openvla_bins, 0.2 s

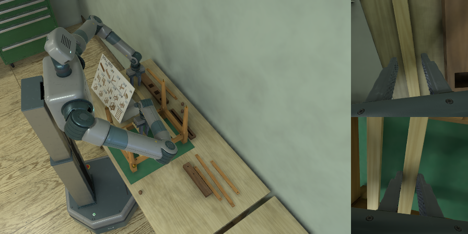R -201 109 1867, -13 68 72, 82 -34 47, 27. L -298 -237 2225, -10 64 76, 83 -37 42, 46. Base. Camera 2448, 2 -60 -80

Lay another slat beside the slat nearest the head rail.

129 129 129 130 127 129 34 128 128 128 128 128 128 92 128 128 128
